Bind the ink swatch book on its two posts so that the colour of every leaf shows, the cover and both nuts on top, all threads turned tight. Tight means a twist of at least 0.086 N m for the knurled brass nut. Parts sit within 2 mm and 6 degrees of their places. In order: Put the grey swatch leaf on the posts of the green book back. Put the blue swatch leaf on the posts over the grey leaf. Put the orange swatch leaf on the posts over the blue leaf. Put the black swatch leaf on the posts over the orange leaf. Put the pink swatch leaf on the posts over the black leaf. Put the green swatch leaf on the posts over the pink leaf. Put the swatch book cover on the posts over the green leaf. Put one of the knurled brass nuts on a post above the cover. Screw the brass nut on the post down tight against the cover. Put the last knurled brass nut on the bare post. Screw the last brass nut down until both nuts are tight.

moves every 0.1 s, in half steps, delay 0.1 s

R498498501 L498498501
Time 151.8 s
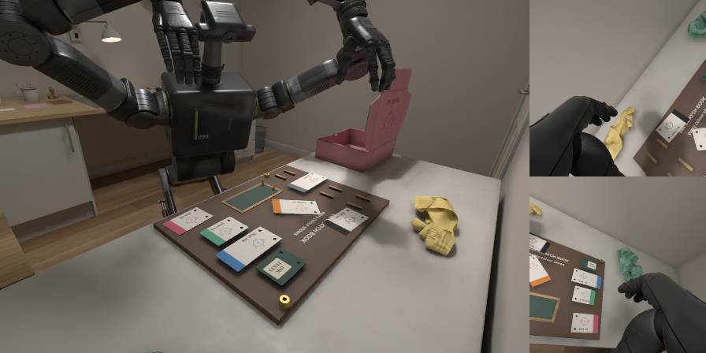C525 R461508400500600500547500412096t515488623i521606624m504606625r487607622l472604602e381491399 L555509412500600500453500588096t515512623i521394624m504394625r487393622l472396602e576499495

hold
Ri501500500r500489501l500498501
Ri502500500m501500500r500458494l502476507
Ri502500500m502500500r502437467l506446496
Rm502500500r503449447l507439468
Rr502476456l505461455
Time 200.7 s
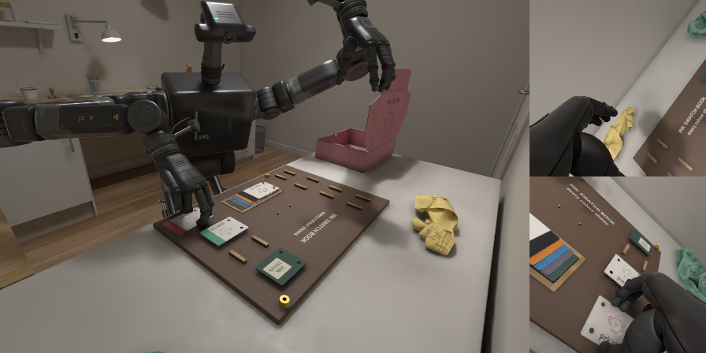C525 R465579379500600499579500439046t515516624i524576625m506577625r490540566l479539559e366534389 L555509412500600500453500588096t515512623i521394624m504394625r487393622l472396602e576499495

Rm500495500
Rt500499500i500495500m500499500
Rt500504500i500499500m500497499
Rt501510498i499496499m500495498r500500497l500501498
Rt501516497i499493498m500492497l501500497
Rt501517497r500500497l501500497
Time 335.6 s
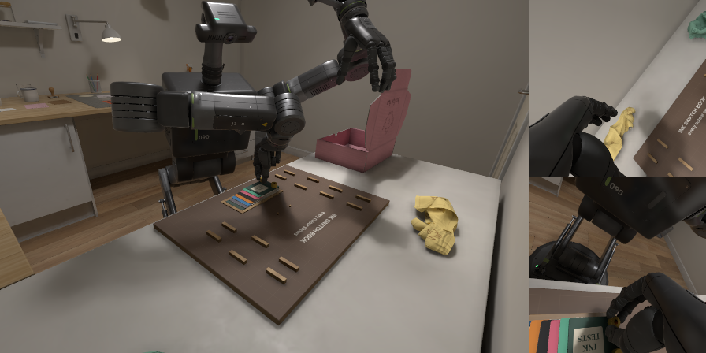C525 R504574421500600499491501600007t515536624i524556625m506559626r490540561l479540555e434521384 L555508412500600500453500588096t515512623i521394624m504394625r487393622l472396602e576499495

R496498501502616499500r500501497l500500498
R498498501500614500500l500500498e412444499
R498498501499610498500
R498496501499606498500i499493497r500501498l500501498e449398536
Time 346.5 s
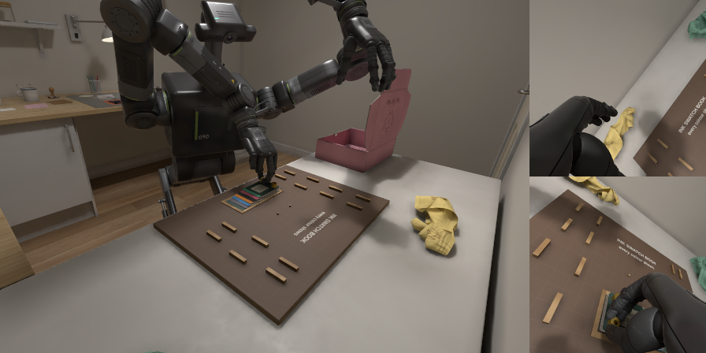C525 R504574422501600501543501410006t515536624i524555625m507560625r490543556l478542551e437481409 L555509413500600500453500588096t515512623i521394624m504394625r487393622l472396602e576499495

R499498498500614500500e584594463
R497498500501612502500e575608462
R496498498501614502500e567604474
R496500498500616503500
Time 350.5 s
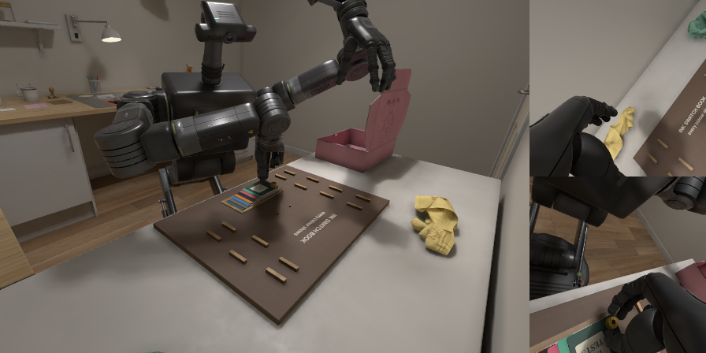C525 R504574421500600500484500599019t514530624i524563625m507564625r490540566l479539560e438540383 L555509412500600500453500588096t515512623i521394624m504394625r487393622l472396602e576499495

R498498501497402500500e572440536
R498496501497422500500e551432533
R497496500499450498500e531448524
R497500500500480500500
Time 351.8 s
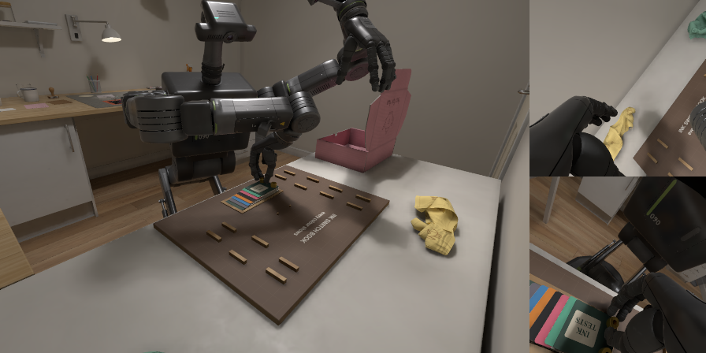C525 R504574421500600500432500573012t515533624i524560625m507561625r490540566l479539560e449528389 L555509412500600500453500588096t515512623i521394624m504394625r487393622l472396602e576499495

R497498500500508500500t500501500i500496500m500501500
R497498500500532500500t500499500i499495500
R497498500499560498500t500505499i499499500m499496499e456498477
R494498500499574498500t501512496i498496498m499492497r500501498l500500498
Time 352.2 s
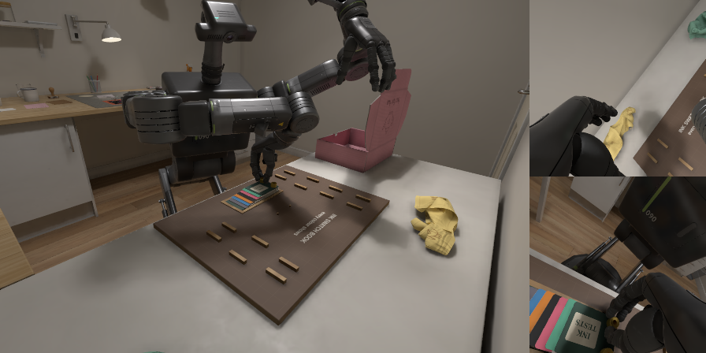C525 R504574421500600499444500583010t515534624i524556626m507561625r490540566l479539560e445528387 L555509413500600500453500588096t515512623i521394624m504394625r487393622l472396602e576499495

R494498500502576499500t501516495i498495497m499491497r500500497e437496472
R497498500502558499500t502516494i499493497m500490496l501500497
R497498500500538500500t502517494m500489495r500500497
R498498501500528500500t501514495i499495498r500500497l501501497
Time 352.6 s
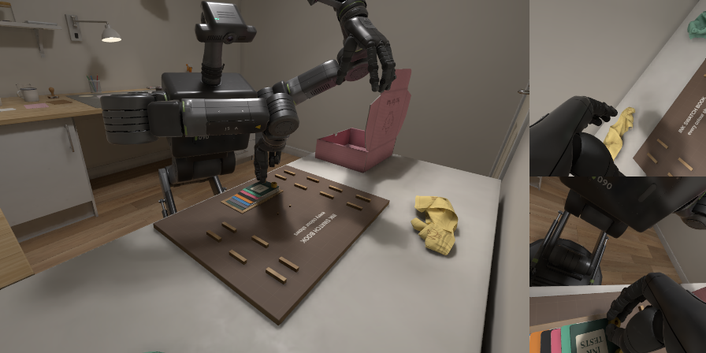C525 R503574421500600499489501599005t516537623i523554624m506560626r490540563l479539557e434527382 L555509412500600500453500588096t515512623i521394624m504394625r487393622l472396602e576499495

R498498501500526500500t500511496i499498499m499490496
R497498500499526498500r500500497l500500498
R497498500499530498500l500500498e471492493
R497498500500548500500r499501497l500500498
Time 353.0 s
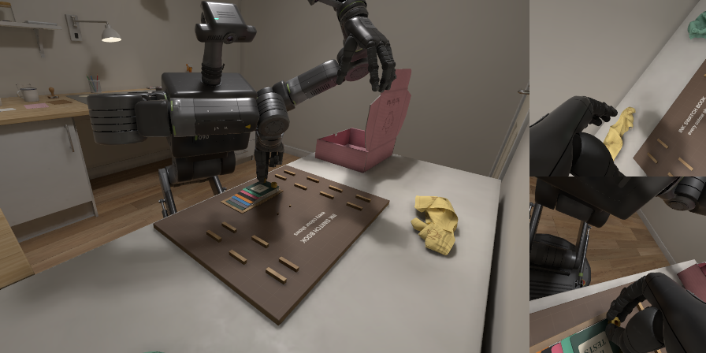C525 R503574421500600499508501600005t516538623i523555624m506560626r491540560l479540554e429526381 L555509413500600500453500588096t515512623i521394624m504394625r487393622l472396602e576499495

R498498501502564499500t500512495i499496498m500489495l500500498e447476493
R497498500502556499500t500514495i499495498m500488495l500501498
R497496500499538498500t500516494i499494498m500487494r500501499
R499498498500528500500l500501499
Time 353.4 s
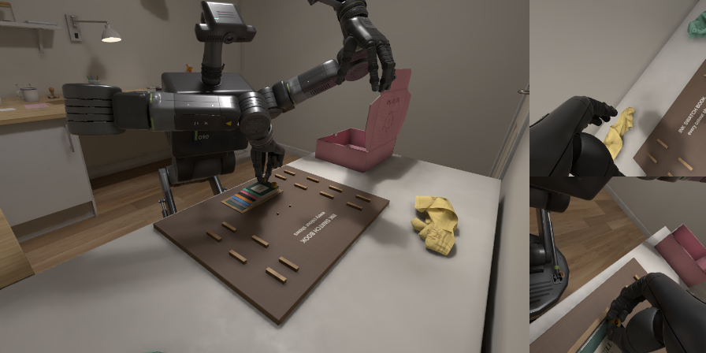C525 R503574421500600500546500589005t515538623i523554624m506561626r490541557l479541552e420522380 L555509413500600500453500588096t515512623i521394624m504394625r487393622l472396602e576499495

R499498498500526500500t501517494i499496499r500501499l500501499
R497500500500526500500r500501499
R497500500499530498500
R499500498497550500500e472462508
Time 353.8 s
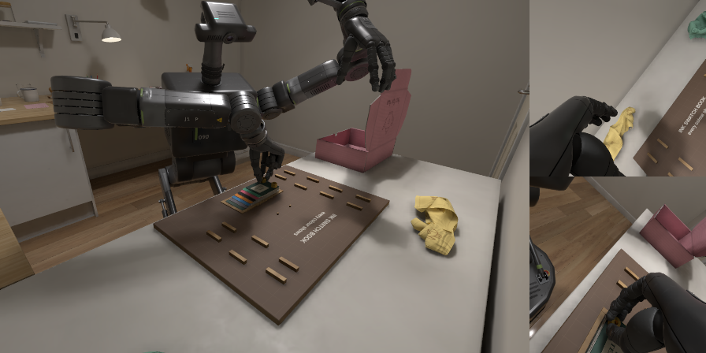C525 R503574421499600500562500578004t515538624i523553624m507561626r490542556l478542551e415519380 L555509413500600500453500588096t515512623i521394624m504394625r487393622l472396602e576499495

R499498498498568501500e470434517
R499498498500574500500
R499500498500572500500m498485493r499501500e491400542
R499500498499566498500
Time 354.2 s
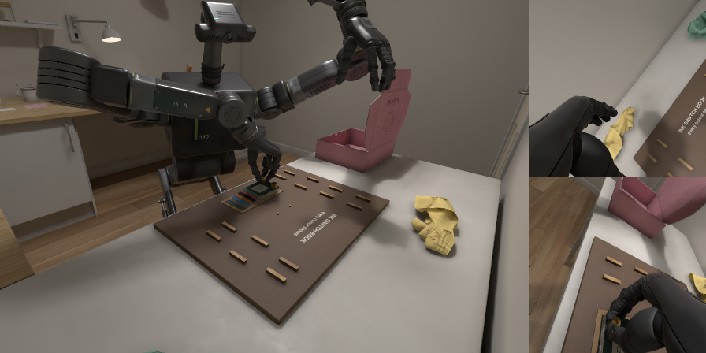C525 R503574422499600501591500542004t514538624i523553624m507562626r490542556l478542551e411503386 L555509413500600500453500588096t515512623i521394624m504394625r487393622l472396602e576499495

R497498497497560500500e523390570
R497500497498554501500e525424555
R499500496500538500500
hold
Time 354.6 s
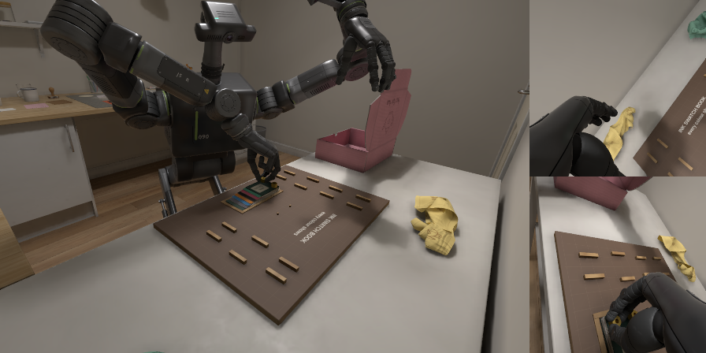C525 R503574422499600501600501502003t511539623i523552624m505561626r489543556l478542551e415487396 L555509413500600500453500588096t515512623i521394624m504394625r487393622l472396602e576499495

R498500494498506501500t506516494i499500500m500484492
hold
R498498501500500500500
hold
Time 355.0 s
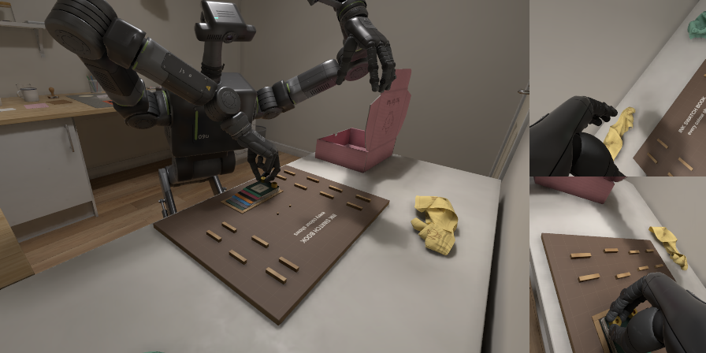C525 R503574422500600501600500498003t511539623i523552624m504561626r489543556l478542551e415486397 L555509413500600500453500588096t515512623i521394624m504394625r487393622l472396602e576499495

Rt507516494i500499499m501484492
hold
hold
R497500497498500501500t503508497i499499500m500491496
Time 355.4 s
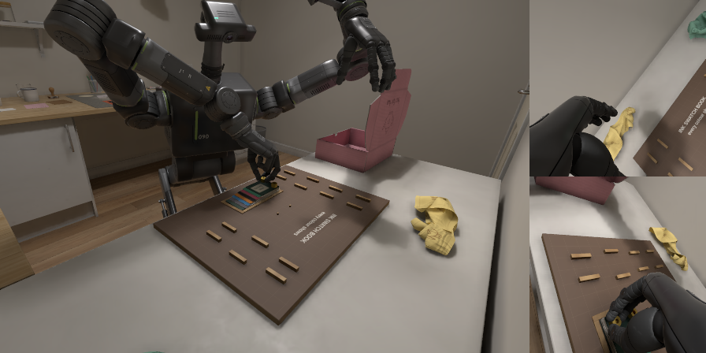C525 R503574422500600501600500498003t513539623i523552623m505561626r489543556l478542551e415487396 L555509412500600500453500588096t515512623i521394624m504394625r487393622l472396602e576499495

R499500496498494501500t499500500i499500500m499500500e498518486
R500500494497476500500t499499500i500501500m499501500e487542466
R503500495497458500500t500499500i500502500m499501500
R503500495500442500500t501499500i500503501m500502500e484604438
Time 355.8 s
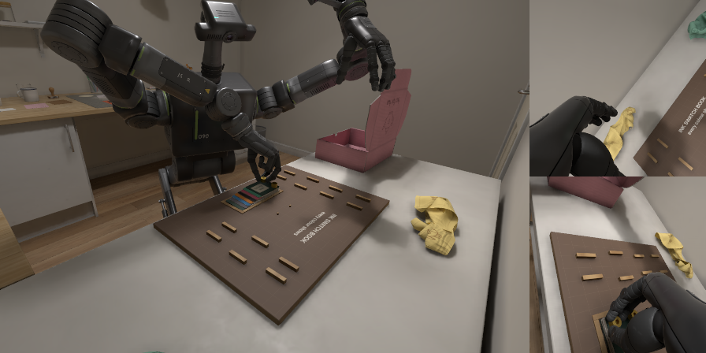C525 R503574422499600500599501515006t512536624i523552623m504562626r489543556l478542551e413493391 L555509413500600500453500588096t515512623i521394624m504394625r487393622l472396602e576499495

R502498496500434500500t500498500i500504501m500503500e487638429 Le500502497
R499500496500426500500t500498499i500506501m500503500e500644442
R499498496499416498500t499498499i500505500
R500500497502414499500i500504500m500499500
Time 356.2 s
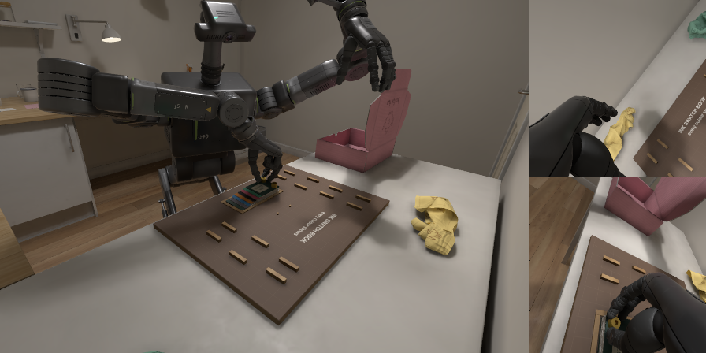C525 R503574421499600499578501563014t512533623i523558624m504566626r489543556l478542551e413520380 L555509412500600500453500588096t515512623i521394624m504394625r487393622l472396602e576499495

R501498502502424499500t499500500
R500498503500444500500
R498496501500470500500t500501500i499499500
Rt501500500i500499500
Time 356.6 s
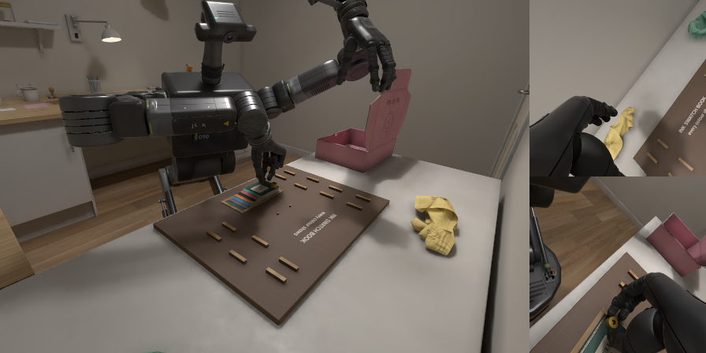C525 R504574421499600500546501589014t511533623i523560624m504564626r489543556l478542551e421528379 L555509412500600500453500588096t515512623i521394624m504394625r487393622l472396602e576499495

hold
Ri500498500
hold
Ri500499500
R497500500
hold
Ri500499499
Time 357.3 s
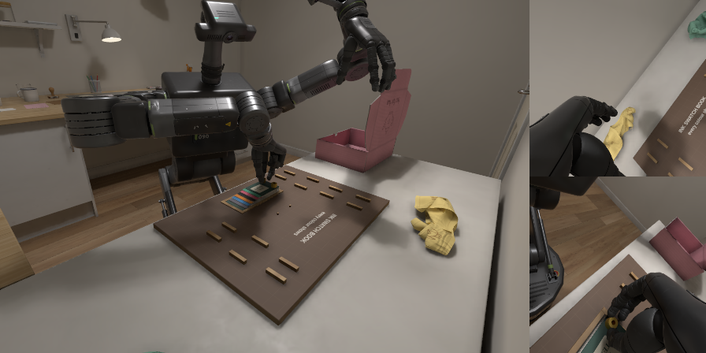C525 R504574421500600500545501589014t512533623i523559624m504564626r489543556l478542551e421528379 L555509413500600500453500588096t515512623i521394624m504394625r487393622l472396602e577499495

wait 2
R497498500t503501501i500504501m502495499r501497510l501497509
R494498500502502499500t503502501
Ri500504501m502495500
R496498501500508500500t501504500m500498500
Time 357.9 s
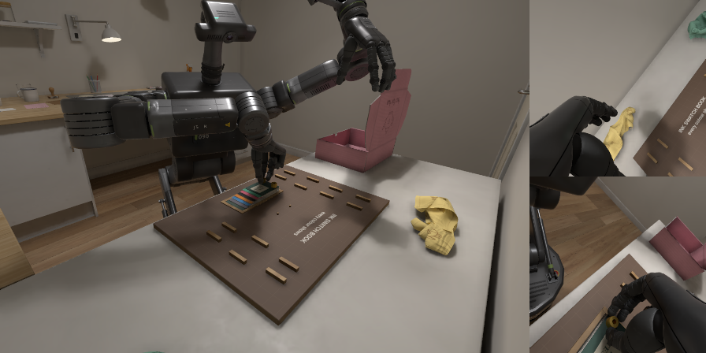C525 R503574421500600500546500589012t515534624i524562625m506560625r490540565l479539559e420529379 L555509412500600500453500588096t515512623i521394624m504394625r487393622l472396602e576499495

R497498500500532500500t500504500m500501500e476482499
R496498501500556500500t500499500m500499499
R495498504499570498500t501506498i500497499m500495498r500500499l500500499
R495498504499576498500t502513495i499494498m500491497r500500497l500500497e462440511
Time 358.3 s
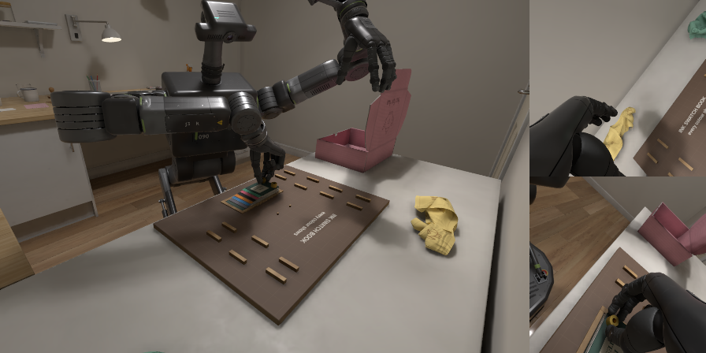C525 R503574421500600500569500572012t515535624i524563625m506561625r490540566l479539560e413523379 L555509412500600500453500588096t515512623i521394624m504394625r487393622l472396602e576499495

R497496503500576500500t502519492i499491497m499489495l501500497
R498496504500572500500t502518493i499493498r500500497
R498498504500572500500m499491496r500500497l501501497
R500498503500570500500i498493498e513454518
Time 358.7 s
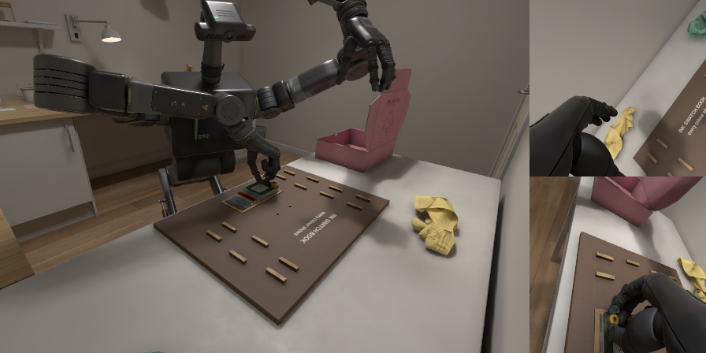C525 R503575421500600500596501526006t513539623i524561624m506558625r491540563l479539557e410507384 L555509412500600500453500588096t515512623i521394624m504394625r487393622l472396602e577499495

R500496500502552499500t505512496i498495499m500493497r500500497e511486507
Rt506510497i499497499r500500497l500500498
Rt507511496l500500498
Rt507514495i499496499m500491496r499501498l500500498
